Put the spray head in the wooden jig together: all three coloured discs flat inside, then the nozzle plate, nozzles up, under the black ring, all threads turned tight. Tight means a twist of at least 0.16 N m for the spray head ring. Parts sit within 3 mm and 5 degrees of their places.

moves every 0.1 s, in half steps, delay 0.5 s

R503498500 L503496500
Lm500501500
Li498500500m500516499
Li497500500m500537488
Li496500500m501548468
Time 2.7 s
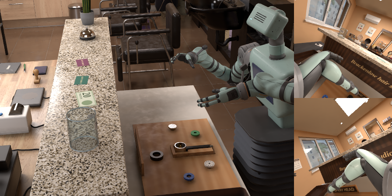C527 R539691718498509400406465499081t513490603i518589604m503590605e615741786 L552676598429535560562493578081t513510603i518411604m503411605e657662546

Li497500500m502537463
Li498500500m502518471
Lm501505487
Lm500502494
Lm500500496
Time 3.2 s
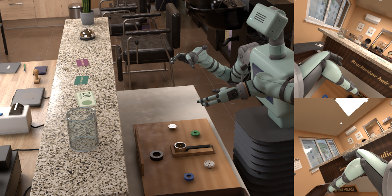C527 R539691718498509400406465499081t513490603i518589604m503590605e615741786 L552675598429535560562493578070t513510603i515411604m504446594e657662546

L503498500503500500500
L504502502512500498500
L508504501525500496500
L511508501543500494500
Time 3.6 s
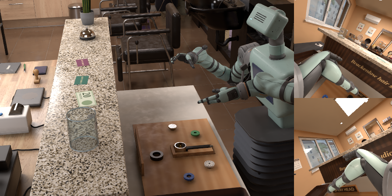C527 R539691718498509400406465499081t513490603i518589604m503590605e615741786 L552675598429535560562493578061t513511603i513411604m505464566e657662546

L514510502564500490500
L517506502581500486500e526532494
L520502502602498483500e528542493
L518496501622498482500e531548494
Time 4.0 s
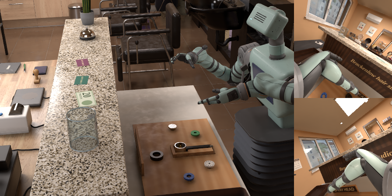C527 R539691718498509400406465499081t513490603i518589604m503590605e615741786 L553676598429530564562484577061t513511603i513411604m505463563e658663545

L519486495639500482500e530558496
L517478486655502479500e527572496
L513472474669504478500e519574498
L510474458682508478500e514586504
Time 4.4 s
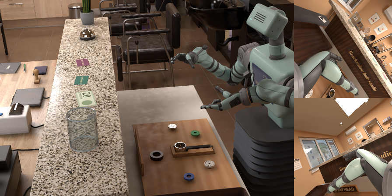C527 R539691718498509400406465499081t513490603i518589604m503590605e615741786 L556677599430495571557437552061t513511603i513411604m505463563e664670544

L504484443690514482500e502592506
L498498433698520485500e496594508
R501498502 L493522427700526491500e483598514
L484550428698528495500e474600518
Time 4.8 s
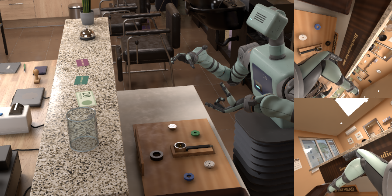C527 R539691718498509400406465499081t513490603i518589604m503590605e615741786 L559671594424441529544421457061t513511603i513411604m505463563e670684544

L474576442692526498500e463596524
L469600464682522498500e456588528
L467616493670516498500e450580530
L470626516654508495500e448570531
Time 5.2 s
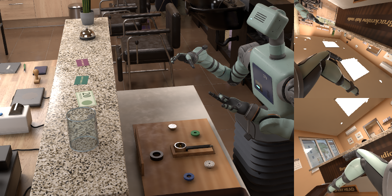C527 R539691718498509400406465499081t513490603i518589604m503590605e615741786 L558673577415466459528538412061t513511603i513411604m505463563e669705546

L479630532637498488500e454556532
L491626543616492482500e460546530
L500612554595490478500e463538527
L505596557577490477500e464532526
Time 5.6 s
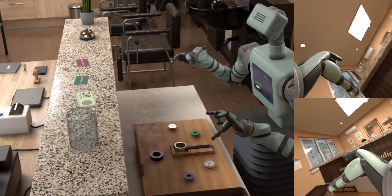C527 R539691718498509400406465499081t513490603i518589604m503590605e615741786 L550696569408527472521596520061t513511603i513411604m505463563e660726552

L509576557559492478500e469526522
L510556548543494481500e475520517
L510536535529496485500e482512512
L509520521518496491500e488506507
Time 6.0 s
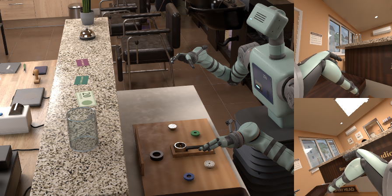C527 R539691718498509400406465499081t513490603i518589604m503590605e615741786 L547725579413548504526540588061t513511603i513411604m505463563e651737559

L505506509
hold
hold
hold
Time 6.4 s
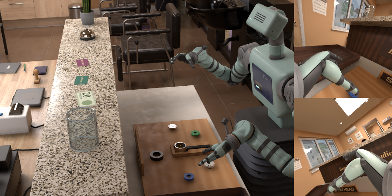C527 R539691718498509400406465499081t513490603i518589604m503590605e615741786 L549739591419556518525504597061t513511603i513411604m505463563e646741563

hold
hold
L504494499
hold
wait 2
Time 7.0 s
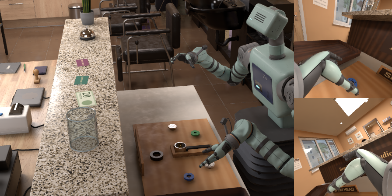C527 R539691718498509400406465499081t513490603i518589604m503590605e615741786 L549740592420557519524500597061t513511603i513411604m505463563e645742564

hold
Ri499500500m500489500
Ri497500500m500467492
Ri496500500m501452473
Ri496500500m502459461
Rm502478465
hold
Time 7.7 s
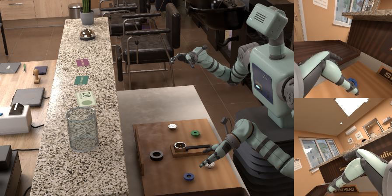C527 R539691718498509400406465499081t513490603i518589604m503588605e615741786 L550740592420557519524500597061t513511603i513411604m505463563e645742563

hold
hold
Rm500500499
R505492496495498497500
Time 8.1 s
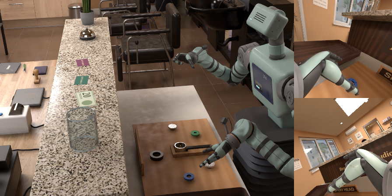C527 R539691718498509400406465499061t513490603i513588604m505538570e615741786 L550740592420557519524500597061t513511603i513411604m505463563e645742563

R507486492486492488500e493498501
R510478487475484479500e491494505
R513470484465478469500e488494504
R512464483454472458500e484494502
R510458484445464447500e481492505
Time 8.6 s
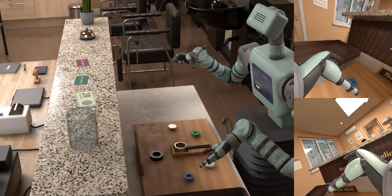C527 R539691718498509400406466499060t513490603i513588604m505537563e615741786 L550740592420557519524500597061t513511603i513411604m505463563e645742563

R506454488439458433500e477488506
R497454492435452421500e474488506
R483460495431446410500e474486506
R469470496428442396500e472484507
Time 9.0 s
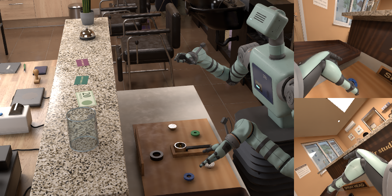C527 R541685715511485402402484491060t513489603i513588604m505537563e612740787 L550740592420557519524500597061t513511603i513411604m505463563e645742563

R456488496428438384500e471482508
R444508491428436374500e471480508
R435528483428436365500e469476509
R436554474431438358500e469474509
